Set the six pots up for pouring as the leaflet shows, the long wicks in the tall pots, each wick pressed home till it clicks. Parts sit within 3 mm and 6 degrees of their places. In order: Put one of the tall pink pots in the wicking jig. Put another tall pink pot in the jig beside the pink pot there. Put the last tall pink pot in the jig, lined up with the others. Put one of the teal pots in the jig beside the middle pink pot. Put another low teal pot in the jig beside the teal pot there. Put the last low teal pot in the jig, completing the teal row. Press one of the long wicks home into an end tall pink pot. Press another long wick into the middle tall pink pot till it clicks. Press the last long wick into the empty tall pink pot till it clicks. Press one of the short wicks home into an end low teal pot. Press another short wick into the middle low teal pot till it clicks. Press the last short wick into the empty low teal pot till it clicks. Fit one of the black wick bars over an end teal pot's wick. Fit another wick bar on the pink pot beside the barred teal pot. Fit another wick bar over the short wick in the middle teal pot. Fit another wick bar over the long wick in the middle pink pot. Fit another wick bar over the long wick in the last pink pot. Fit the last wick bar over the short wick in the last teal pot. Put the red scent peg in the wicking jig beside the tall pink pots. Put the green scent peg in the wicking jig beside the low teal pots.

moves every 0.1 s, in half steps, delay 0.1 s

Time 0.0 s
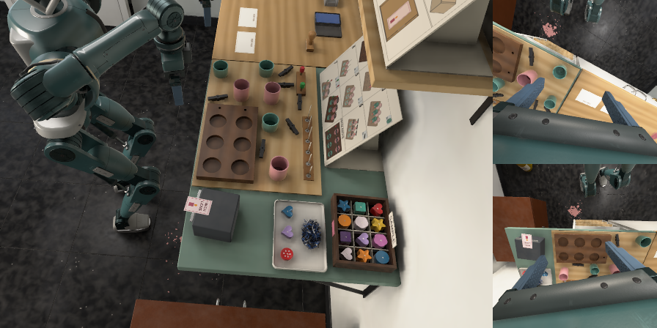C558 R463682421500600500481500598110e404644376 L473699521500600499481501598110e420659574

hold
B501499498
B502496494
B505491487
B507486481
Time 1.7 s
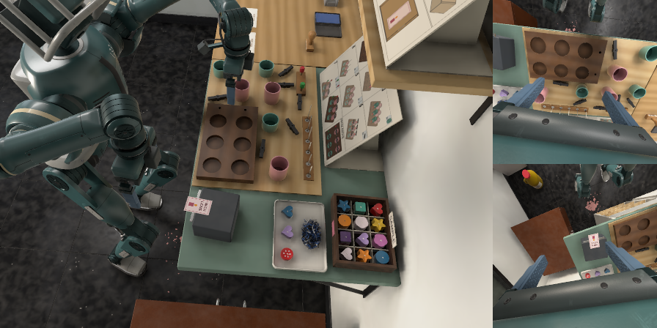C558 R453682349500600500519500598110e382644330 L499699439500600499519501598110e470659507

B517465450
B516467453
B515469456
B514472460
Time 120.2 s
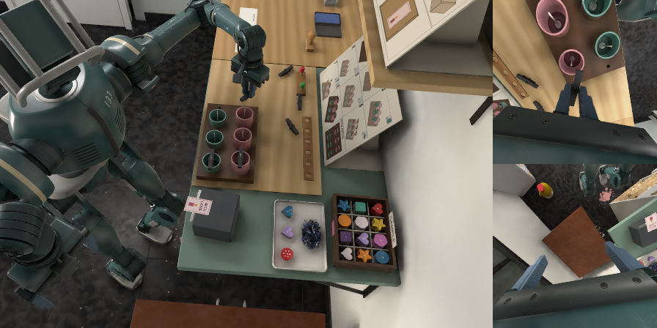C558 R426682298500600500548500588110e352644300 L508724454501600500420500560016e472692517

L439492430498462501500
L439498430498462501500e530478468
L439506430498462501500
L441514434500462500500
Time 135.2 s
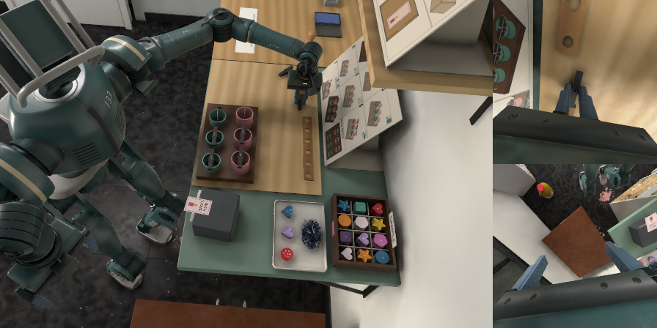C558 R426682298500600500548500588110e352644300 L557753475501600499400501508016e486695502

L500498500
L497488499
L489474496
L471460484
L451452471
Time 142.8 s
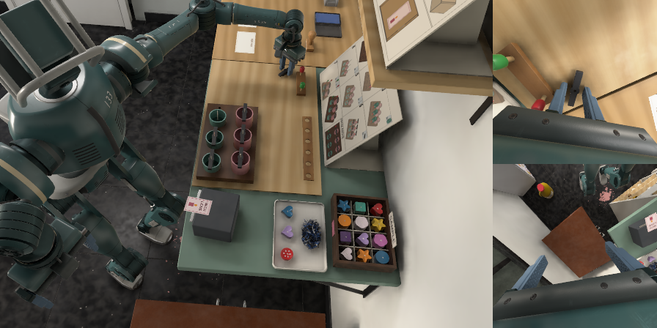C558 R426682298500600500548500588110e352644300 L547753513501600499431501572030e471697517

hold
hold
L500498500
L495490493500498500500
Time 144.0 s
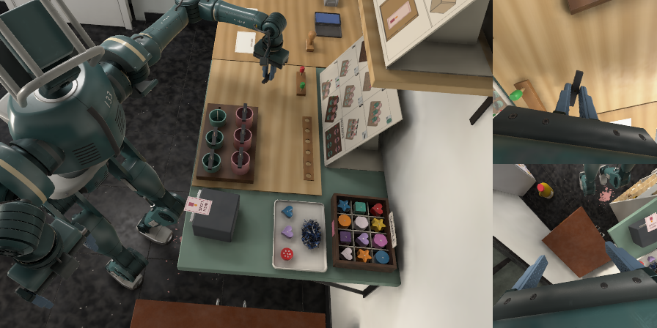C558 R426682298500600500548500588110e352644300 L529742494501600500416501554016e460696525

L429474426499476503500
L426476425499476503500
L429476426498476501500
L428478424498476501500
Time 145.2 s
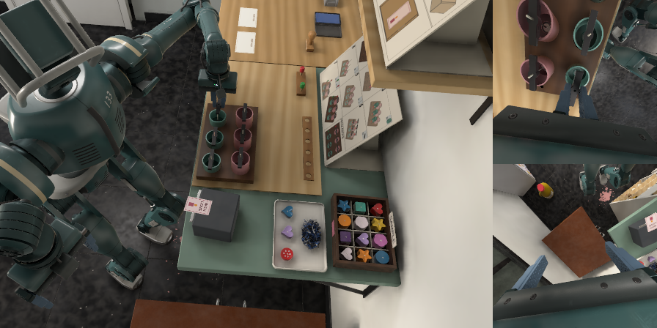C558 R426683298500600500548500588110e352644300 L486731449500600500400500507016e467694520

L497502497
hold
hold
L502510499500498500500
L502518499
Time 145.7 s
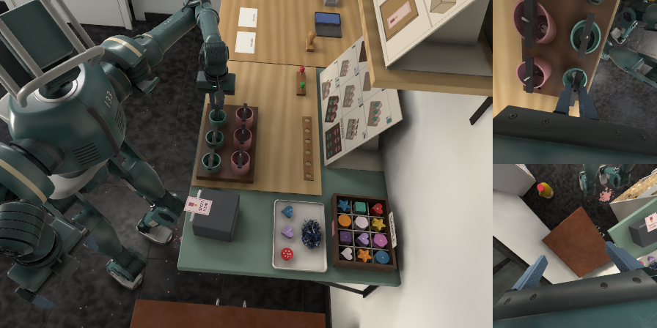C558 R426682298500600500548500588110e352644300 L486732448500600500400500506016e468694520

L502518499
L500514500
L500514500
L500514500
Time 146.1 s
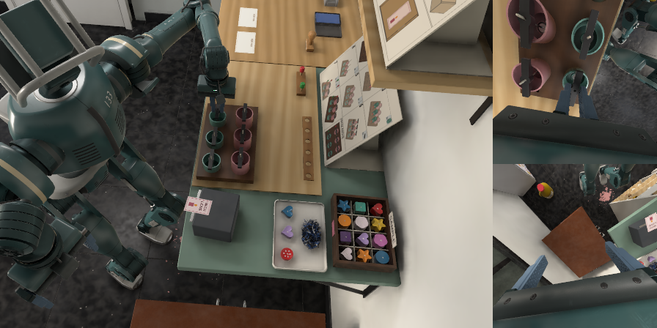C558 R426682298500600500548500588110e352644300 L486736448500600500400500506016e467695520

L500514500
L500514500
L500514500
L500514500
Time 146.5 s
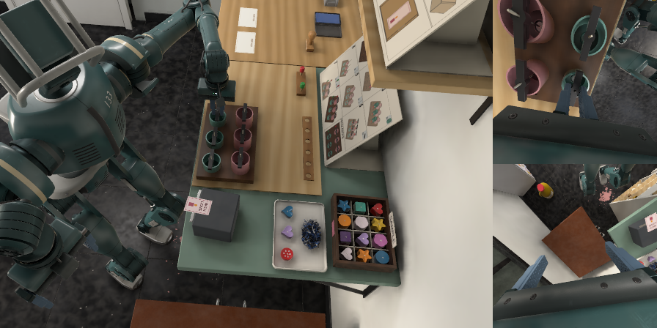C558 R426682298500600500548500588110e352644300 L486739448500600500400500506016e467695520

L500514500
L500512500
hold
hold
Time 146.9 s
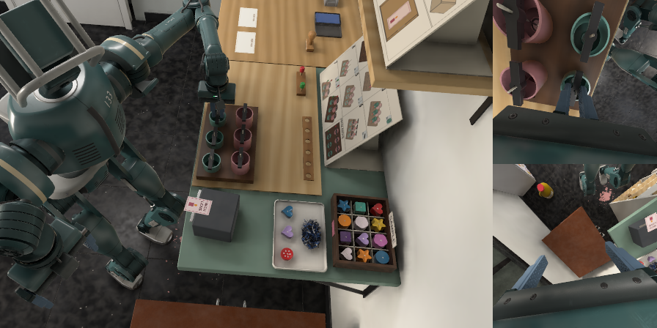C558 R426682298500600500548500588110e352644300 L486742448500600500400500506016e467695520

hold
L500502500500500500510
L500502500500500500506
hold
hold
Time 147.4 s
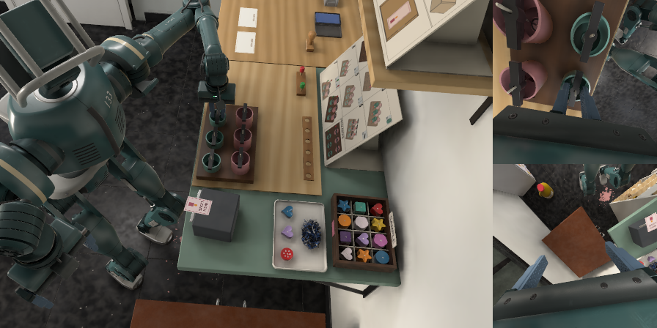C558 R426683298500600500548500588110e352644300 L486742448500600500400500506022e467696521

L500492500
L500478500
L506464504
L519456514
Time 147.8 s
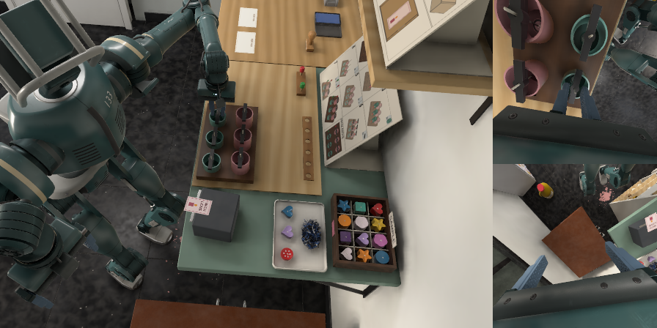C558 R426682298500600500548500588110e352644300 L486739448500600500400500506022e467695520

L539462531500500500510
L563474549
L576486561
L583494567
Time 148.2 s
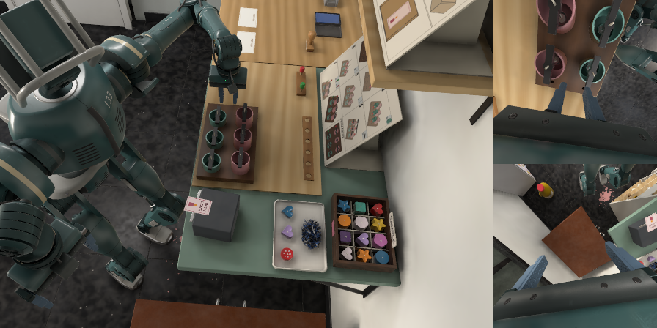C558 R426682298500600500548500588110e352644300 L496731456500600499400500506032e464695522

L585498566500500500500
L584502568
L584504568
L585506566
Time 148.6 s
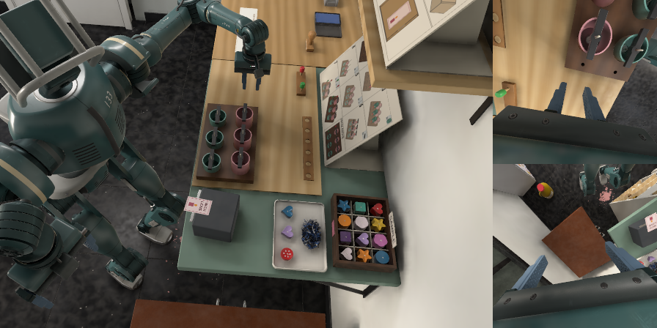C558 R426682298500600500548500588110e352644300 L514731471500600499400500506032e462695523

L585508566
L586510568
L585510566
Re500500500 L587510565e536488473
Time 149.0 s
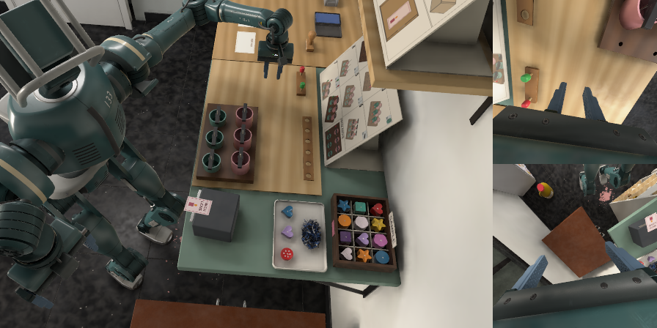C558 R426682298500600500548500588110e352644300 L533733486500600498400500505032e466695521

L584512564
L585512566
L578518560
L570518552
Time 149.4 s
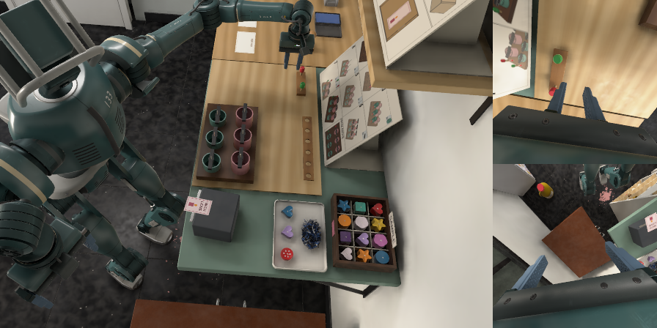C558 R426682298500600500548500588110e352644300 L551735501500600498400500505032e476693513

L554516540
L533514525
L518508512
L509504505
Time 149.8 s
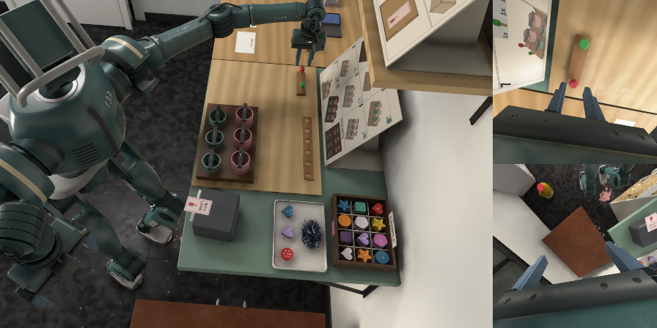C558 R426683298500600500548500588110e352644300 L560739509500600498400500505032e485692502

hold
hold
hold
L499510498
L497522499
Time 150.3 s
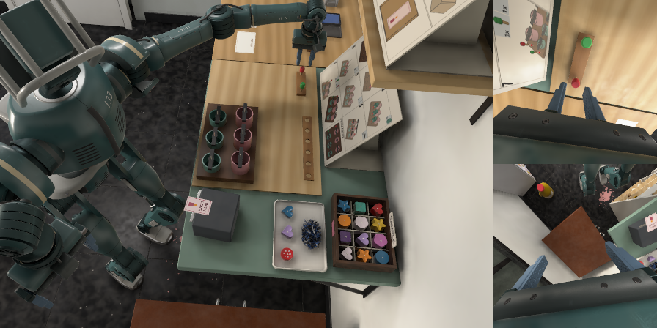C558 R426682298500600500548500588110e352644300 L561739509501600499400501506032e486692501

L498532501
L498534501
L499530498
L500518500
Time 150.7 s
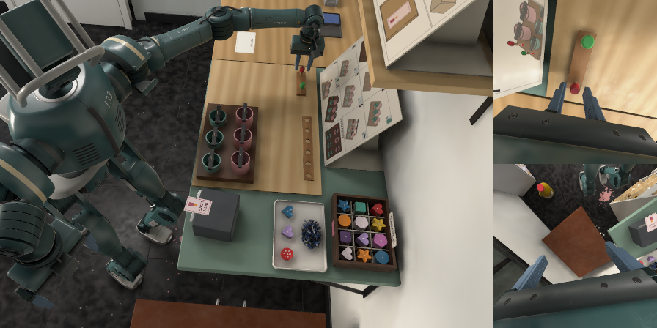C558 R426682298500600500548500588110e352644300 L560746509501600499400501506032e485694503

L500508500
hold
hold
L500500500500500500479
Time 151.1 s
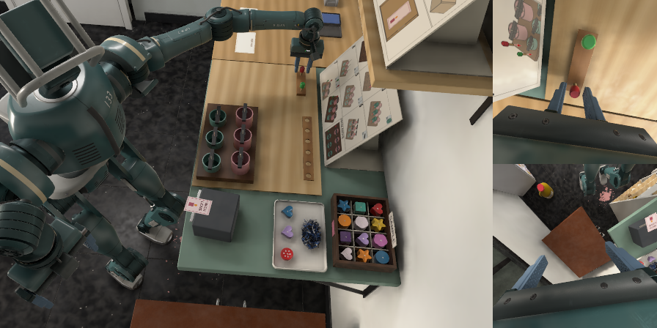C558 R426682298500600500548500588110e352644300 L560748509501600499400501505032e485695503

hold
hold
hold
L500498500
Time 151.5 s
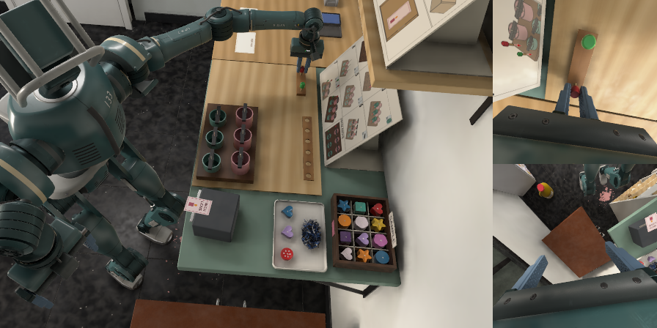C558 R426682298500600500548500588110e352644300 L561748509501600499400501506017e485695503

L500486500
L497474499
L486470487
L468472470
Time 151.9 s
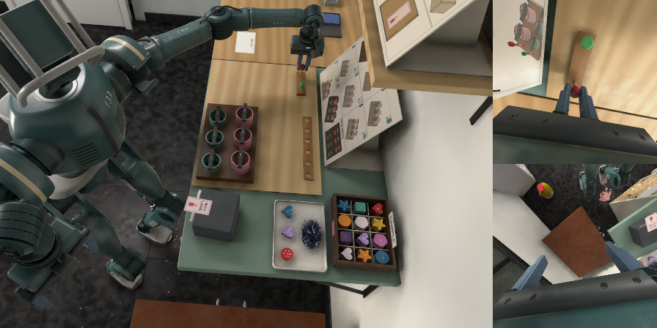C558 R426683298500600500548500588110e352644300 L560744508501600499400501505016e485694503

L448476455
L433482440
L425488432
L422490431
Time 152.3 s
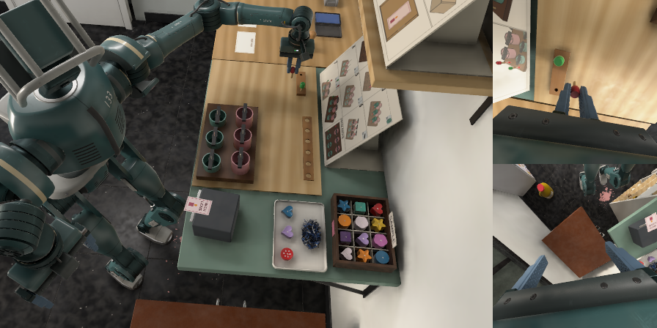C558 R426682298500600500548500588110e352644300 L548739497501600500400501506016e476694513

L423492433
L424494430
L422496431
L423498433
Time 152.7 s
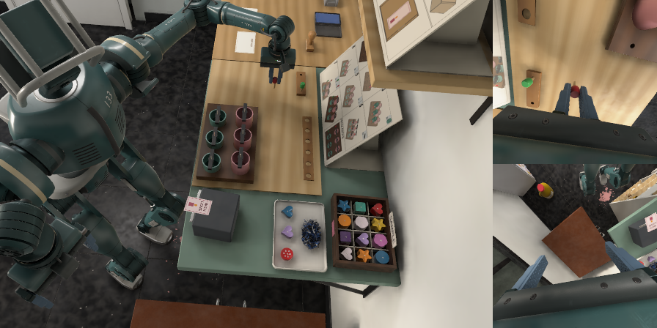C558 R426682298500600500548500588110e352644300 L531737482501600500400501506016e468695520

L425500432
L427502431
L435504441
L447506453
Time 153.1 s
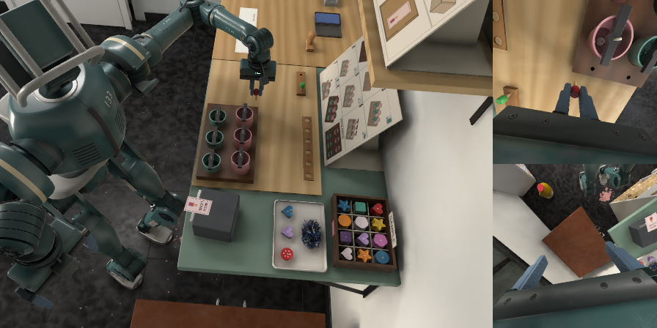C558 R426683298500600500548500588110e352644300 L515737467501600500400501506016e464696522

L462508466
L478510479
L492506491
L497502499500502500500
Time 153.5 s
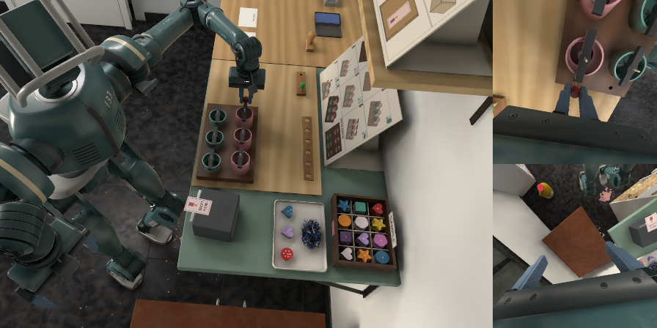C558 R426682298500600500548500588110e352644300 L508739461500600499400500506016e464696522

L500500500
hold
hold
L500504500
L500510500
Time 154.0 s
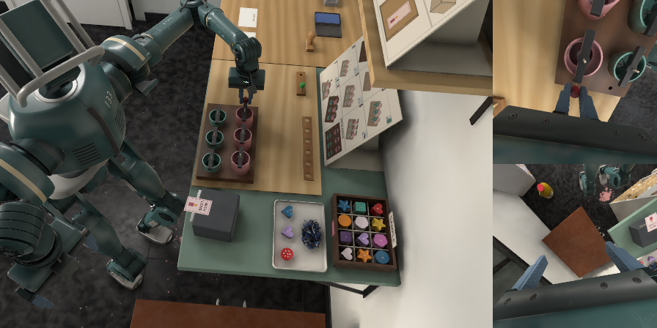C558 R426682298500600500548500588110e352644300 L508739461500600499400501506016e465696522

L502512499
L500512500
L500512500
L500512500
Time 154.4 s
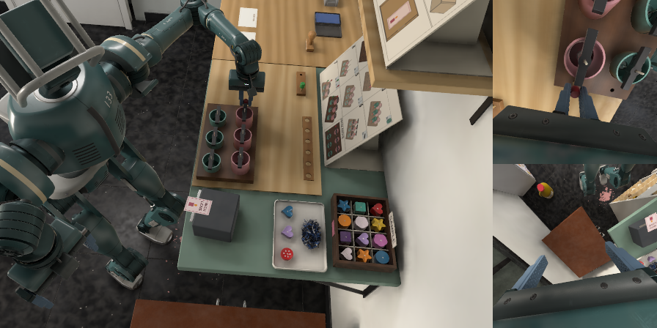C558 R426682298500600500548500588110e352644300 L508742461501600499400501506016e464696522

L500510500
L500510500
L500510500
L500508500
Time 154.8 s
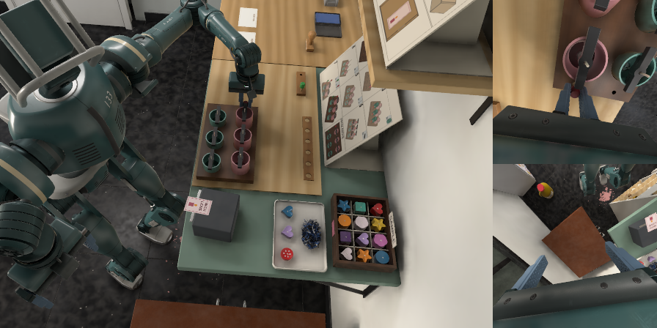C558 R426682298500600500548500588110e352644300 L508744461500600499400500506016e464696522

L500504500
hold
hold
L500502500500500500513
hold
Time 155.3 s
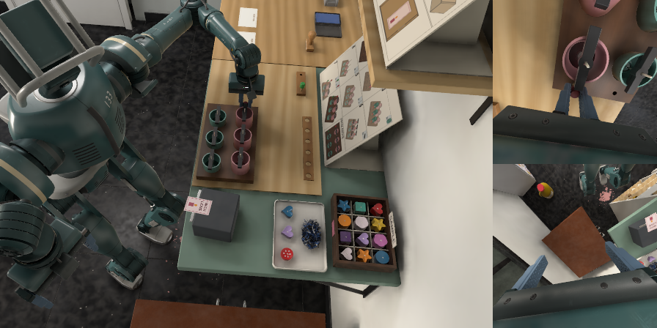C558 R426683298500600500548500588110e352644300 L508745461501600499400501506016e464696522

hold
hold
L500496500
L500484500
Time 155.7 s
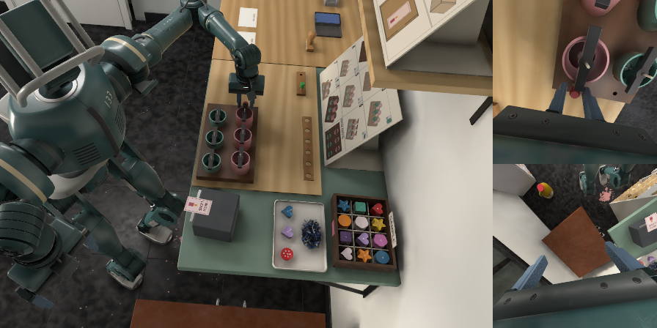C558 R426682298500600500548500588110e352644300 L508745461501600499400501506029e464696522

L505470502
L517462508
L534464518500500500503
L559472531
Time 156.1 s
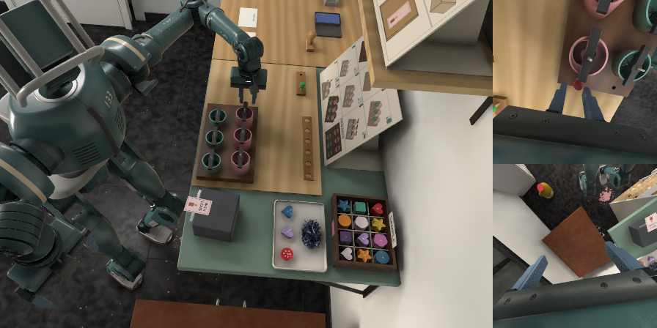C558 R426682298500600500548500588110e352644300 L511738462501600499400501506029e465696522

L579484542
L590492546
L590496548
L590500548
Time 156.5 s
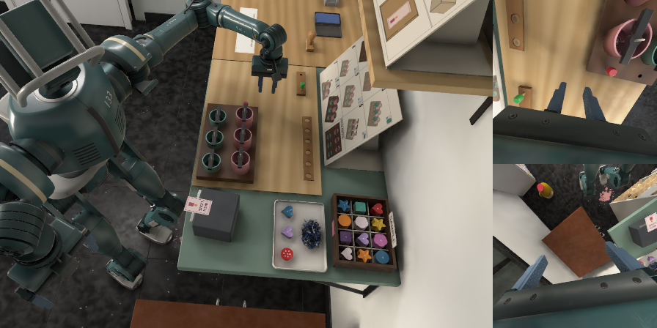C558 R426682298500600500548500588110e352644300 L528735472500600499400500506032e469695519

L591504550
L590506548
L587508545e540492457
L574512540
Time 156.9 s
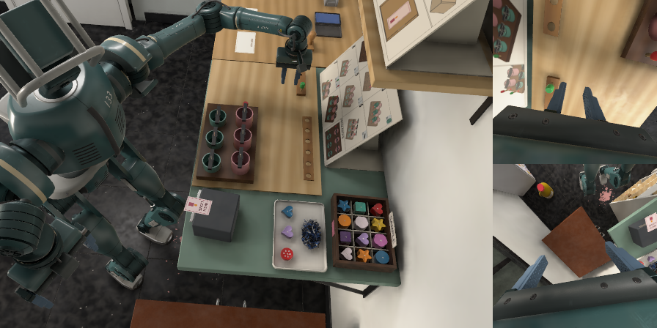C558 R426682298500600500548500588110e352644300 L548735482500600498400500506032e478695511

L560514533
L539514520
L523512512
hold
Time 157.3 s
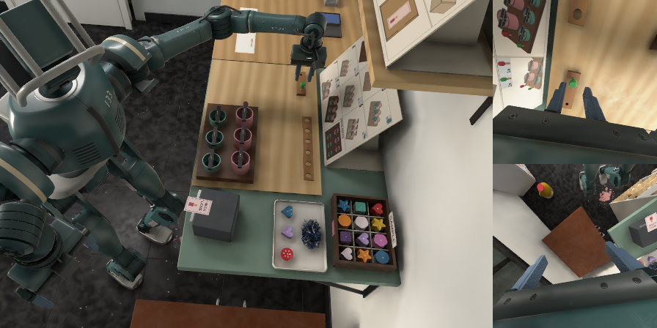C558 R426683298500600500548500588110e352644300 L559738488500600499400500506032e485694503

hold
hold
L500512500
L500524500
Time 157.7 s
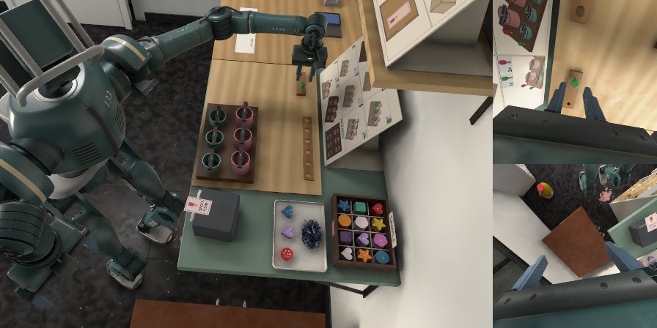C558 R426682298500600500548500588110e352644300 L559739489501600499400501506032e486694502

L500532500
L500536500
L498530501
L500518500
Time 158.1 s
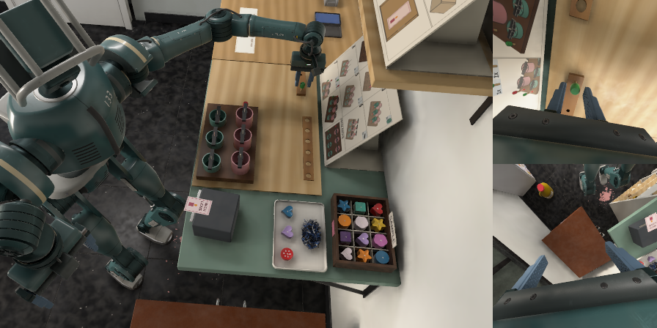C558 R426682298500600500548500588110e352644300 L559745489501600499400501506032e485696503

L500508500
hold
hold
L500500500500500500478
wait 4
